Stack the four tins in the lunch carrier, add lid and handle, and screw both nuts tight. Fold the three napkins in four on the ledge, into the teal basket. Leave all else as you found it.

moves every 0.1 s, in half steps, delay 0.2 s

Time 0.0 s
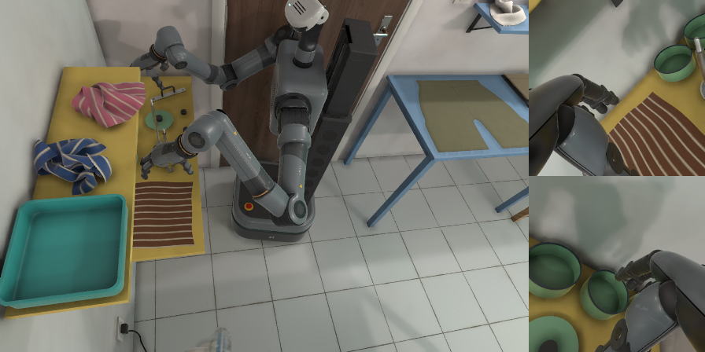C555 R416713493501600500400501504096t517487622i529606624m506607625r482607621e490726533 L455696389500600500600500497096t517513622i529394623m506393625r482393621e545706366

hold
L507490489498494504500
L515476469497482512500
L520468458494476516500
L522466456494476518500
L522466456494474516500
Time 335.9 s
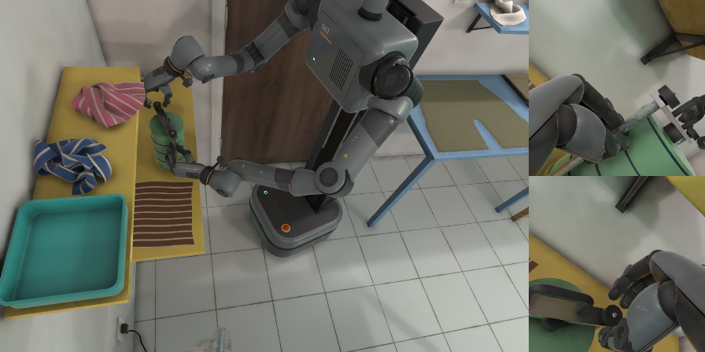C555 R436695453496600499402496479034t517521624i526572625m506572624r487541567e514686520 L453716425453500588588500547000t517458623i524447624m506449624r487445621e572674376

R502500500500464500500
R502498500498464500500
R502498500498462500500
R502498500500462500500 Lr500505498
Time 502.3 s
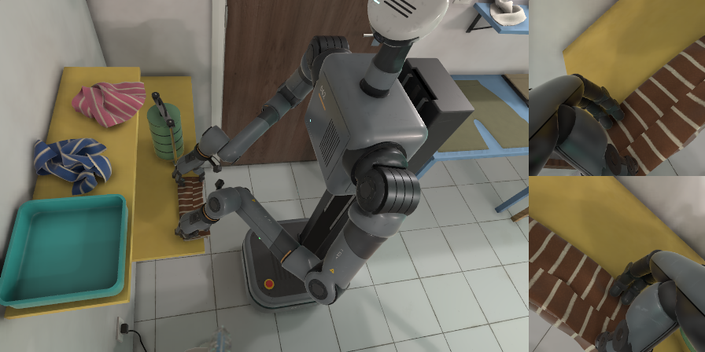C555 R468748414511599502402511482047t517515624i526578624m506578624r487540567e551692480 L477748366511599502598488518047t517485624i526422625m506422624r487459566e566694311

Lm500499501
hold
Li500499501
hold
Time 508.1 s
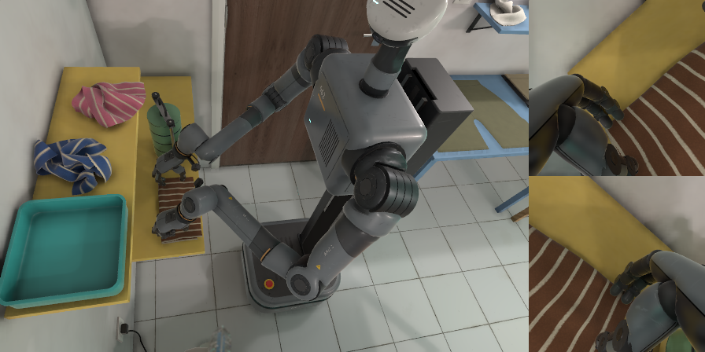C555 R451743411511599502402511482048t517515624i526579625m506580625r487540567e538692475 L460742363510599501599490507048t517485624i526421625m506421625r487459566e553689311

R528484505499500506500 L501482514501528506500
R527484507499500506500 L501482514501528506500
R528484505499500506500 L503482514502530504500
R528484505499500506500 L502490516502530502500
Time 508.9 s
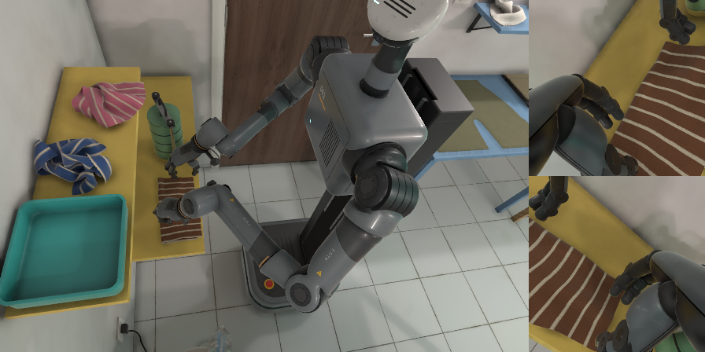C555 R462736414501600500402501482048t517515624i526579625m506579624r487540567e550691482 L460736370504600499593496463047t517485624i526421625m506421625r487459566e549684304

R529488511499496506500 L502498520502532502500e477478486
R529488511497496506500 L500500518502530502500
R529490511499496508500 L500502518502530502500
R529490511499496508500 L500500520502530502500
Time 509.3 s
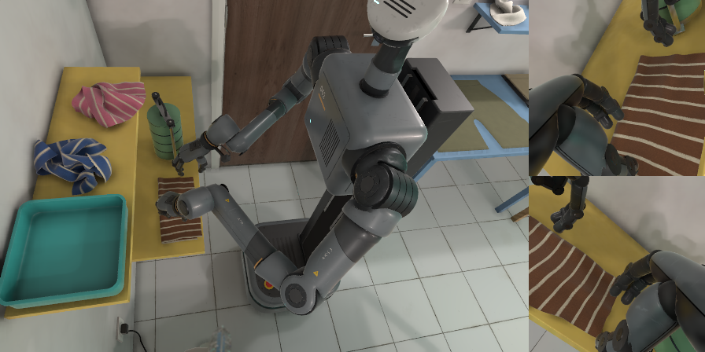C555 R468733416496600499402495480048t517515624i526579625m506579624r487540567e558689487 L460736374502600499582497443047t517485624i526421625m506421625r487459566e545680301

R529488511497496508500 L502498520502530502500
R529488513497496508500 L502498520502532502500
R529490513499496506500 L500500518502532500500
R525492513499496506500e528480523 L500504518502530500500
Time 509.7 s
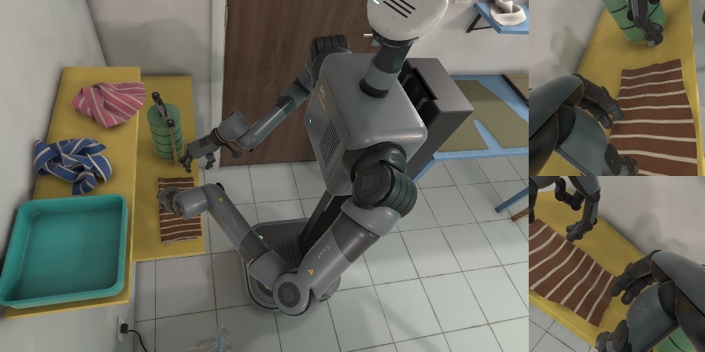C555 R473731418490599497403490477048t517515624i526579625m506579624r487540567e564687490 L460736378500600499569499428047t517485624i526421625m506421625r487459566e541677301

R523492514497494506500 L498508518502528500500
R523492514497492506500 L500510518502528500500
R521494514499492506500 L500510516502530500500
R521494514499492506500 L500510516502530500500
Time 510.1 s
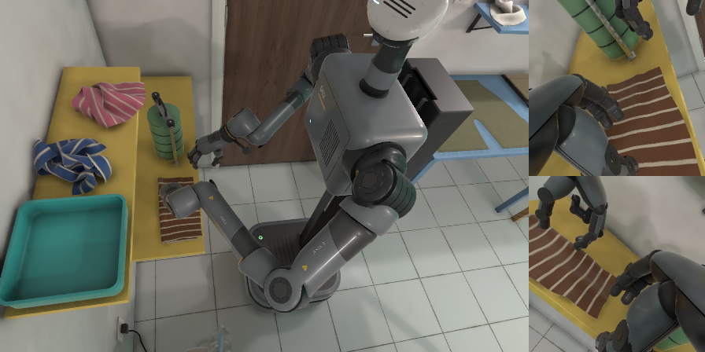C555 R479729421486599496405485474048t517515624i526579625m506579624r487540567e570683495 L460737382500600500551500414047t517485624i526421625m506421625r487459566e535673301

R521494514497490506500 L500510518502528500500
R517494514498490504500 L500512518502528500500
R513498511500492502500 L500512516502528500500
R509498509500494502500 L501522510500518500500
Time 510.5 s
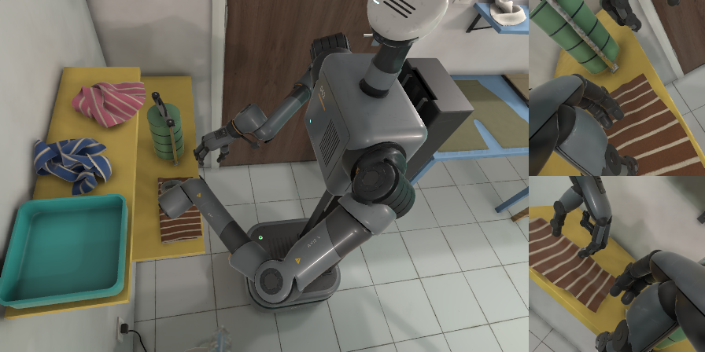C555 R483727424481598493407480468048t517515624i526579625m506579624r487540567e576677499 L460740386500600502531502405047t517485624i526421625m506421625r487459566e530671305

R507500509500496500500 L501532506
R505500507500498500500 L502526502
hold
hold
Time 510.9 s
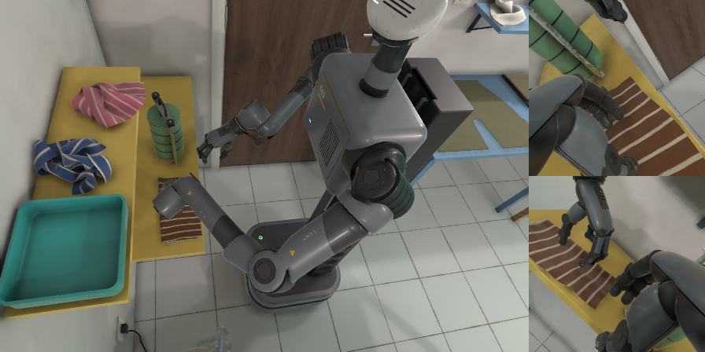C555 R485727426481598492409479463048t517515624i526579625m506579624r487540567e579673503 L460745388500600502518502402047t517485624i526421625m506421625r487459566e527671310

hold
L496504498
L492506495
L490506495
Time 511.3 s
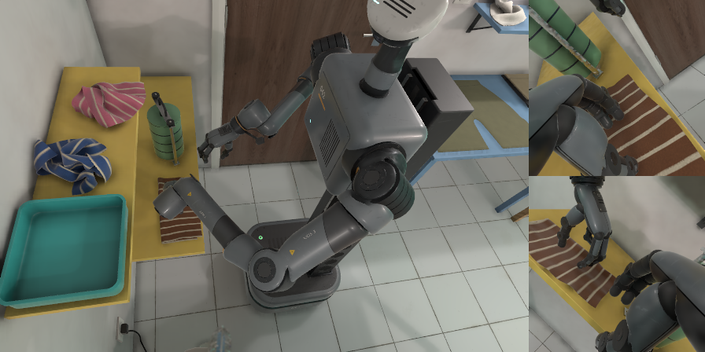C555 R485727426481598492409479463048t517515624i526579625m506579624r487540567e579673503 L460746388500600502518502402047t517485624i526421625m506421625r487459566e527672310

L492506495
L494508495
L498510498
hold
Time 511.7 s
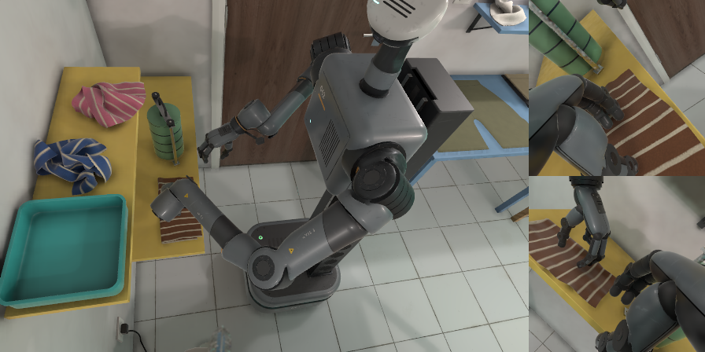C555 R485727426481598492409479463048t517515624i526579625m506579624r487540567e579673503 L458747387500600502518502402047t517485624i526421625m506421625r487459566e527672311

hold
L500500500
hold
hold
L500502500
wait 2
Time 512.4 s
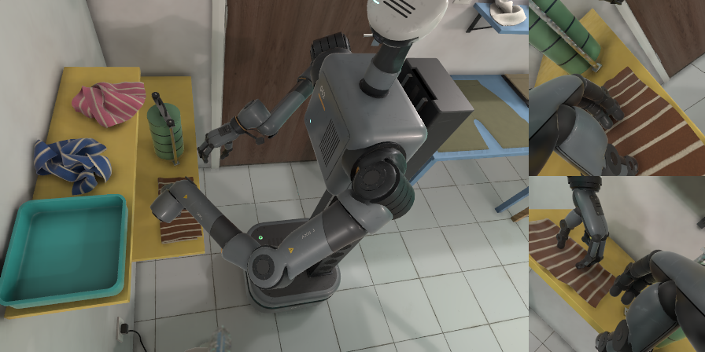C555 R485727426481598492409479463048t517515624i526579625m506579624r487540567e579673503 L458748387500600502518502402047t517485624i526421625m506421625r487459566e527672312

hold
L500502500
hold
L500502500
hold
Lt500499500
hold
hold
L500504500
hold
L500506500
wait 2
Lt500496500i500503500m500504500
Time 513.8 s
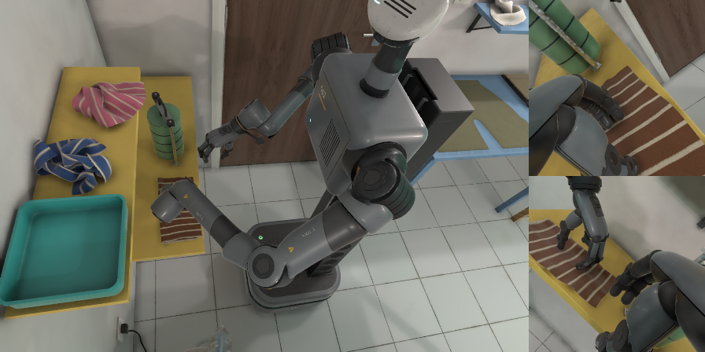C555 R486727426480598492410479463048t517515624i526579625m506579624r487540567e579673503 L458749387500600501518501402048t517486624i526421625m506421625r487459566e527672312

Lt500495500i500505500m500506500
Lm500506500
R498500500 Lt500495500i500505500m500506500
Lt500495500i500505500m500506500
Lt500495500i500505500m500506499
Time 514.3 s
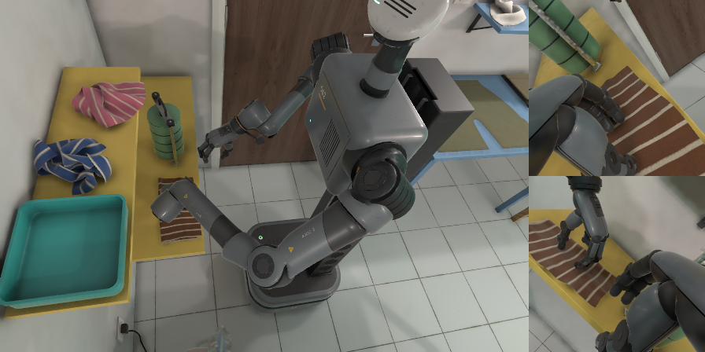C555 R485727426480598492410479463048t517515624i526579625m506579624r487540567e579673503 L458749387500600501518501402039t517483624i526427625m506428625r487459566e527672312

Lt500495500i500505500m500506499
Lt500494500i500505500m500506500
L502506500t500494500i500505500m500505500
Lt500493500i500505500m500505500
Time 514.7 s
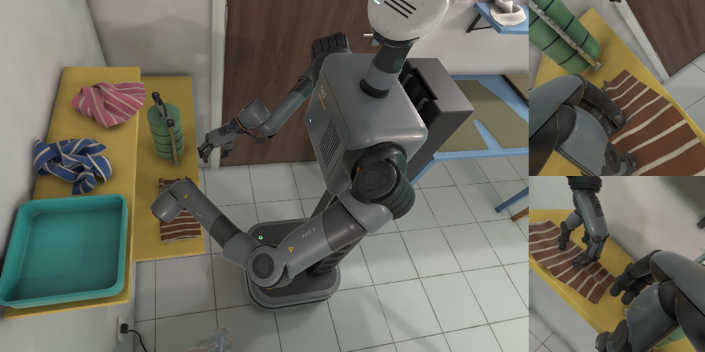C555 R485726426480598492410479463048t517515624i526579625m506579624r487540567e579673503 L458749387500600501518501402030t516481624i525433625m506435625r487459566e526672312

Lt501493500i500505500m500506500
Lt501492499i500505500m500505500
Lt501492499i500505500m500505500
Lt501492500i499505500m500506500
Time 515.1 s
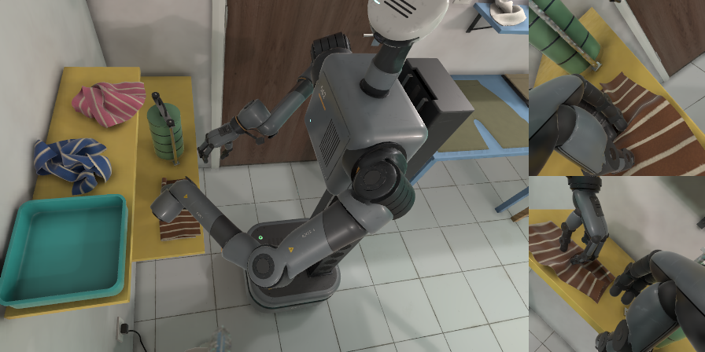C555 R485726426480598492410479463048t517515624i526579625m506579624r487540567e579673503 L458749387500600501518501402018t516475624i525439625m506442625r487459566e527672312

Li499506500
Lt500494500i499506500m500506500
Lt500492500i499506500m500506500
Lt500491499i499506499
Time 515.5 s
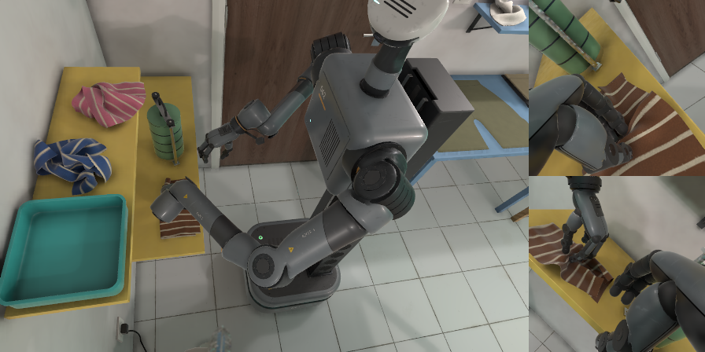C555 R485726426480598492409479463048t517515624i526579625m506579624r487540567e579673503 L458749387500600502518502402007t517470624i524445625m506447625r487459566e527672312

Lt501493498i500503499m500503498
Lt501488496i500505498m500506497r500500499
Lt501486496i500505498m500507497r500500497
hold
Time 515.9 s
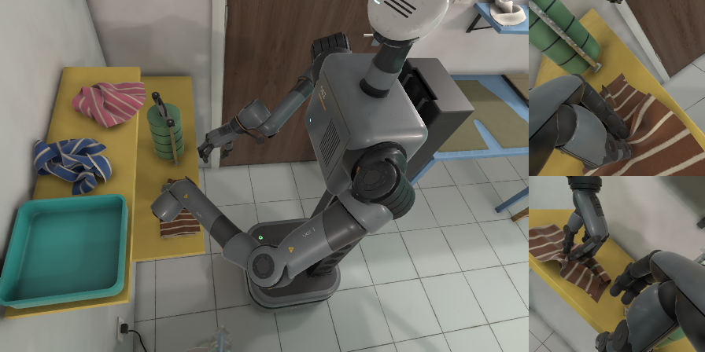C555 R485727426481598492409479463048t517515624i526579625m506579624r487540567e579673503 L458749387500600502518502402000t517466624i524450625m506451625r487459566e527672312

Lr500500497
Lr500500497
hold
Lr500500497
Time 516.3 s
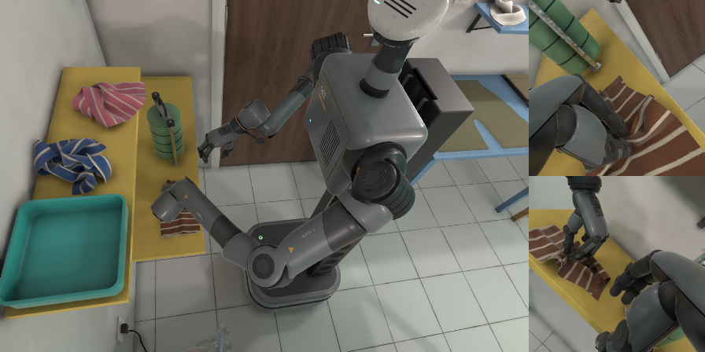C555 R485726426480598492409479463048t517515624i526579625m506579624r487540567e579673503 L458749387500600502518502402000t517466624i524449625m506452625r487459562e527672312

hold
Lr500499497
hold
Lr500499498
Lr500499498
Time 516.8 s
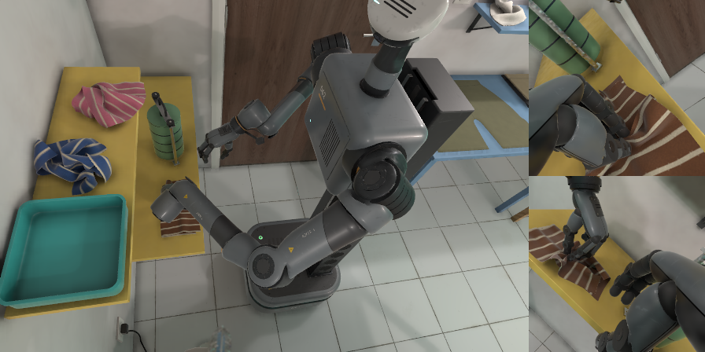C555 R485726426481598492409479463048t517515624i526579625m506579624r487540567e579673503 L458749387500600502518502402000t517466624i524449625m506452625r487459558e527672312

hold
Lr500499499
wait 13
Lt500492498i500502500m500501499r500500501
Lt500504500i501489502m500487501r500501505
Lt500518500i502478502m500474501
Lt500522500i502474500m500473500r500503507
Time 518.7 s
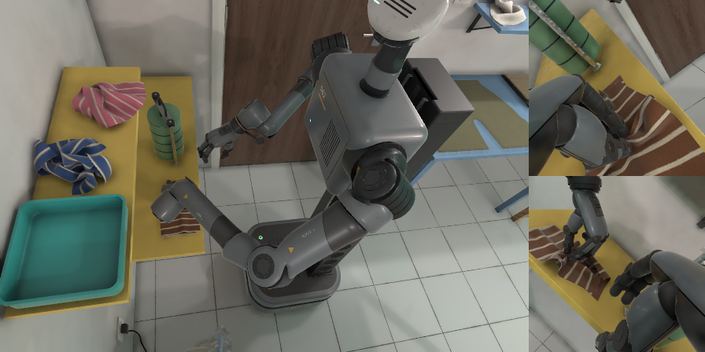C555 R485726426481598492409479463048t517515624i526579625m506579624r487540567e579673503 L458749387500600502518502402000t517465624i524449625m506452625r486457557e527672312

Lt500524499i502476499m500480499r500502507
Lt500518498i502478496m500486498r500501505
Lt500514498i501489498m500493500
Lt500510499i500498500
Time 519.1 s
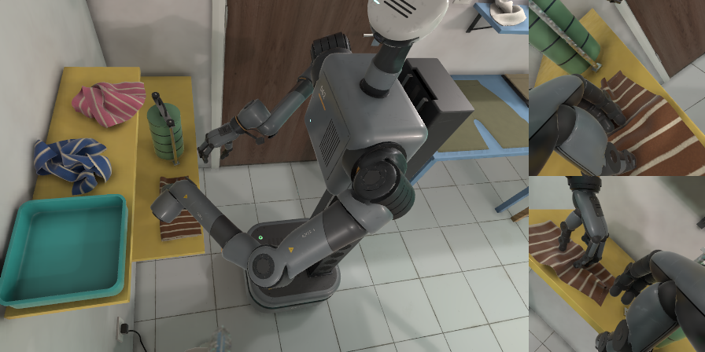C555 R485727426481598492409479463048t517515624i526579625m506579624r487540567e579673503 L458749387500600502518502402042t517483624i526425626m506425625r487460564e527672312

Lt500504500m500500501
Lt500493501i500505501m500503500r500500499
Lt501489501i500505500m500504499r500500497
Lt501489501
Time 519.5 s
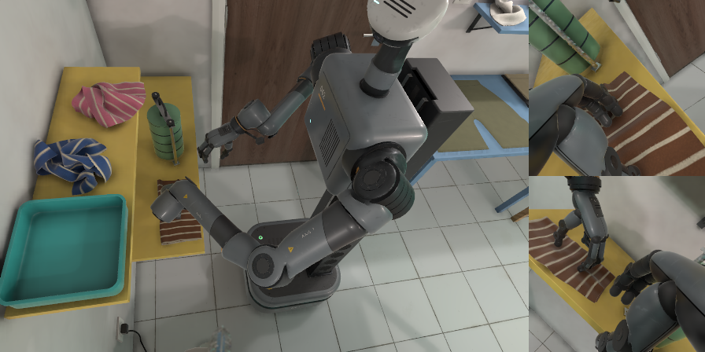C555 R485727426481598492409479463048t517515624i526579625m506579624r487540567e579673503 L458749387500600502518502402060t517494622i527416624m506419625r487460566e527672312

Lt501491500i500504500m500503499r500500497
Lm500502500r500500497
Lt500497500r500500497
Li500502500m500501501r500499498
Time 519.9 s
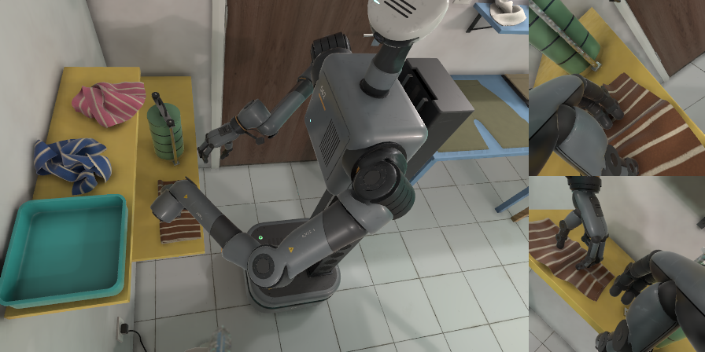C555 R485726426481598492410479463048t517515624i526579625m506579624r487540567e579673503 L458749387500600501518501402047t517486623i526422624m506423624r487460563e527672312

Lr500499500
hold
Lm500501500r500500502
Lr500500502
Lt500499500r500501503
hold
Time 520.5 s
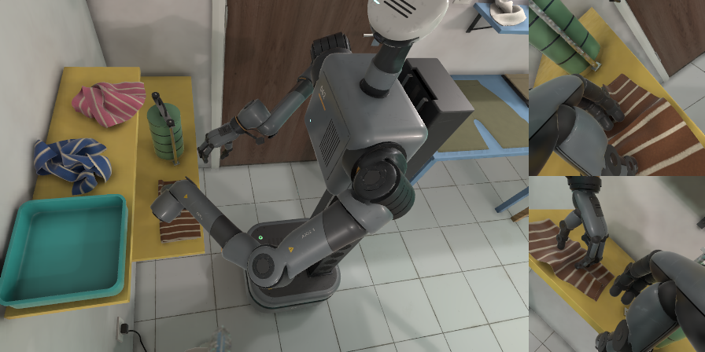C555 R485727426481598492409479463048t517515624i526579625m506579624r487540567e579673503 L458749387500600501518501402044t517485623i526424624m506425624r487459563e527672312

hold
Lr500500501
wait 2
L500500496512500503500r500500501
L501498490522500504500
L501500486518500504500
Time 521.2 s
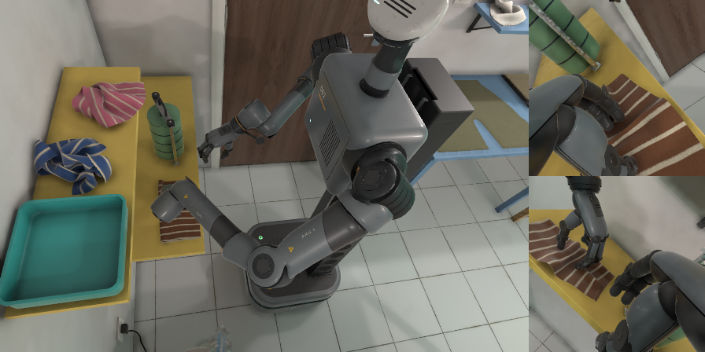C555 R485727427481598492409479463048t517515624i526579625m506579624r487540567e579673503 L458749387499600504518504402044t517485623i526424624m506425624r487460565e527673311

L503502488t500502500i500497500m500496500r500500501
L503504488t500507500i501494500m500493500
L503504488t500508500
L503504486t500508501
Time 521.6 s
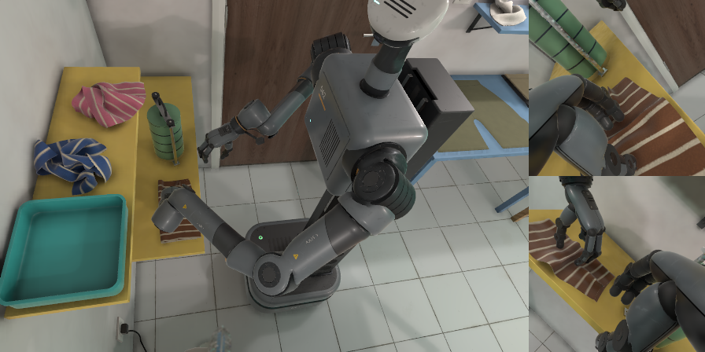C555 R485727426481598492409479463048t517515624i526579625m506579624r487540567e579673503 L458748385497599512518512402046t517484623i526421624m506421625r487460566e530674309

L501504486t500507501
L501504490t500506501
Lt500505500
hold
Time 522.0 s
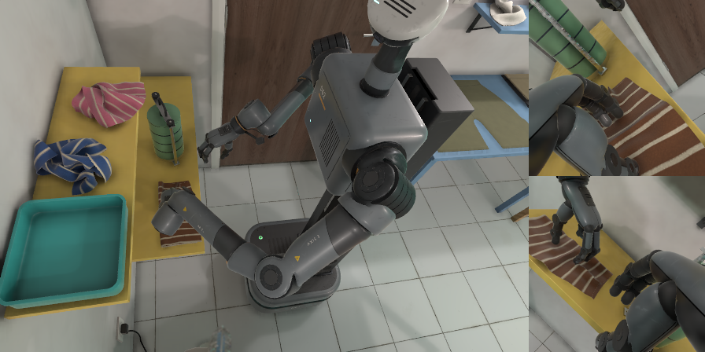C555 R485726426481598492409479463048t517515624i526579625m506579624r487540567e579673503 L459748383497599512518512402055t517489624i527418624m506418624r487460566e531674307

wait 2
L500502496496500498500t500510499i501494500m500494500
L500496498492500497500t500517499i501488500m500488500e488488499
L500492502492500499500t501523497i501487500m500484500
L500490504492500499500t501516498i501484500m500483500
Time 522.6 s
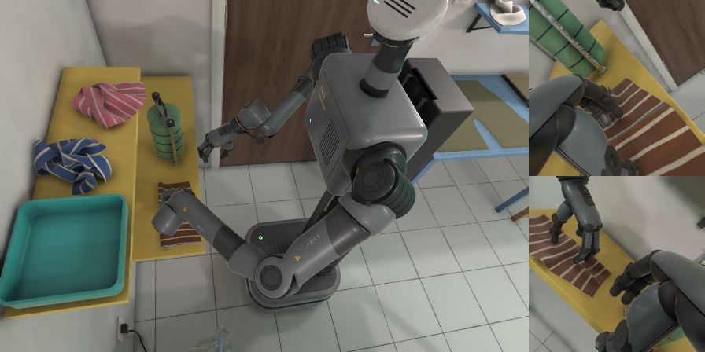C555 R485727426481598492409479463048t517515624i526579625m506579624r487540567e579673503 L459748383498600509518510402064t517495623i527415625m506415625r487460566e530672307

L501492506t500508499i501488499m500486500
L501494508496502500500t500501500i501493499m500492500
L499496510i500498499
L499496510498500500500
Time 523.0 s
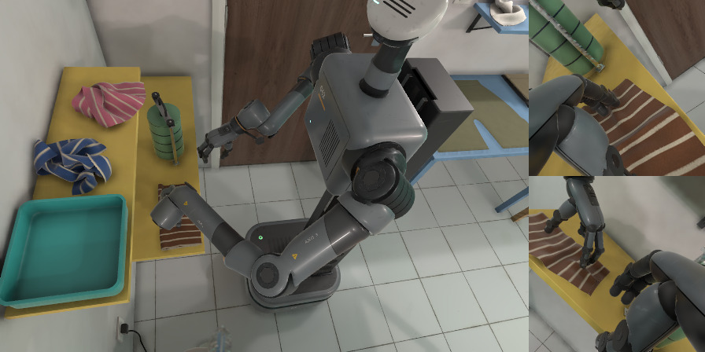C555 R485727426481598492409479463048t517515624i526579625m506579624r487540567e579673503 L459746383499600505518505402096t517514621i529397624m506394625r487460566e528671307

L499500506
L500504504
L500504502
hold
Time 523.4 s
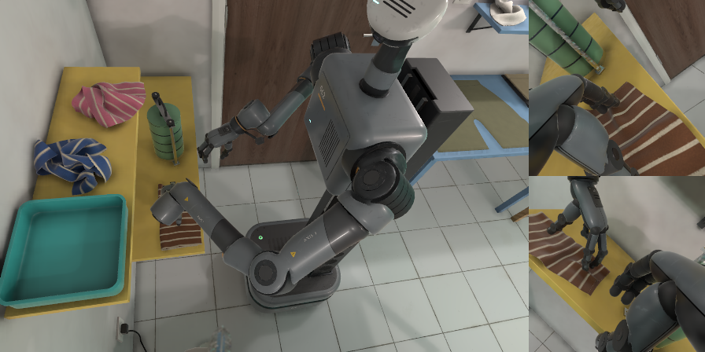C555 R485727426481598492409479463048t517515624i526579625m506579624r487540567e579673503 L459746385499600503518503402096t517513621i529398625m506393625r487460566e528671309

hold
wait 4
L501500492
L502502484498500500500
L504502480
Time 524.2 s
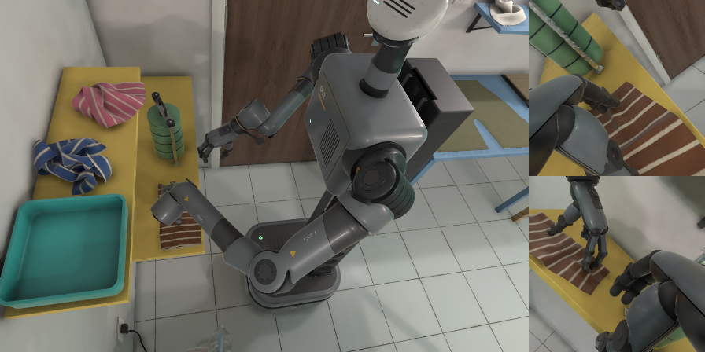C555 R485727426481598492409479463048t517515624i526579625m506579624r487540567e579673503 L459746385499600503518504402096t517513621i529398625m506393625r487460566e528671309

L504502480
L501508486
L501514494
L500514498
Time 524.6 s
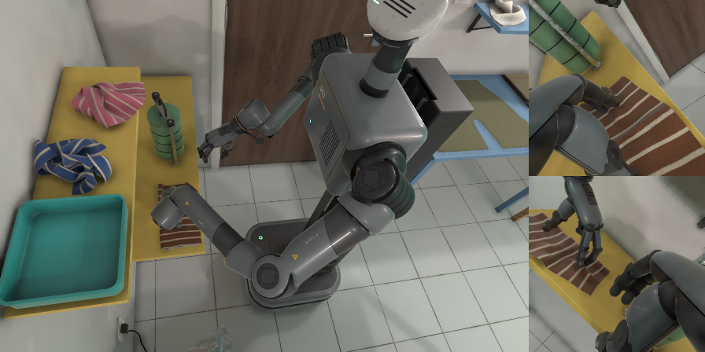C555 R485727426481598492409479463048t517515624i526579625m506579624r487540567e579673503 L459747381499600503518503402096t517513621i529398625m506393625r487460566e529671306

L500510500
L500506500
hold
hold
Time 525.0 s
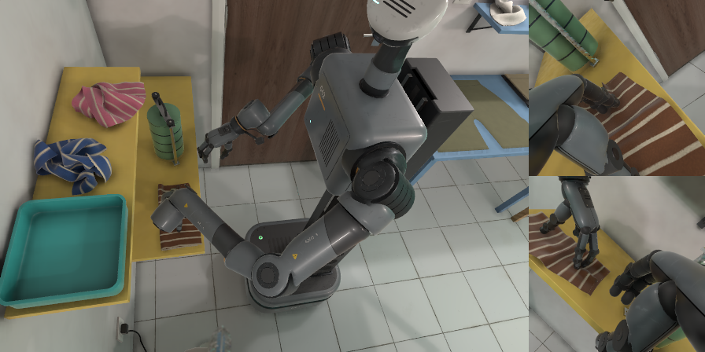C555 R485727426481598492409479463048t517515624i526579625m506579624r487540567e579673503 L459749381499600503518503402096t517514621i529398625m506393625r487460566e529672307

Lt500499501
hold
hold
L500504500
Lt500498501
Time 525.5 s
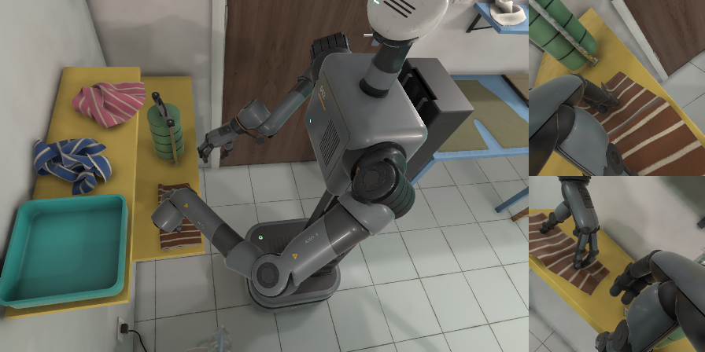C555 R485727426481598492409479463048t517515624i526579625m506579624r487540567e579673503 L459749381499600502518502402096t517514621i529398625m506393625r487460566e529672307

hold
Lt500497501
hold
hold
Lt500497501
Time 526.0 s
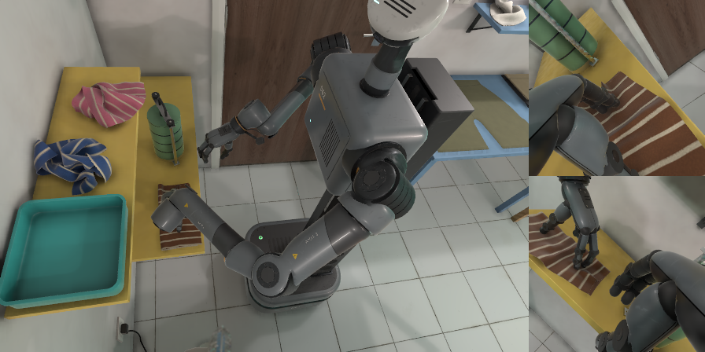C555 R485727426481598492409479463048t517515624i526579625m506579624r487540567e579673503 L459750381499600502518502402096t517514622i529398625m506393625r487460566e529672307

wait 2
L492504499500496498500t499497501
L484504498500490498500
L480504498500488500500t499497501
L480504498500490500500m500501500
L480506498500490500500
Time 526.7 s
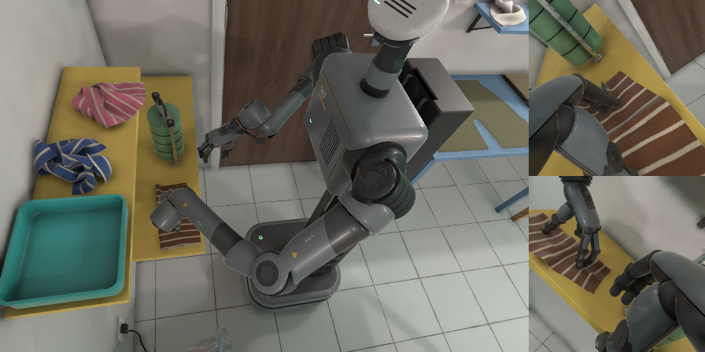C555 R485727426480598492409479463048t517515624i526579625m506579624r487540567e579673503 L457749381500600502523502403096t517513622i529398625m506392625r487460566e528672308

L480506498502488500500
L482504498502484500500t500498500
L482504498500482500500
L484504498500480500500
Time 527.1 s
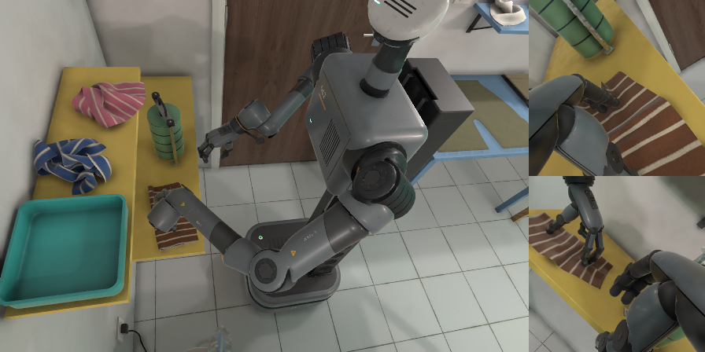C555 R485727426480598492409479463048t517515624i526579625m506579624r487540567e579673503 L453749380500600502532502405096t517513622i529398625m506393624r487460566e528672310

L486504499500480500500
L486504499500480500500
L486506499502480502500
L484506496500480500500
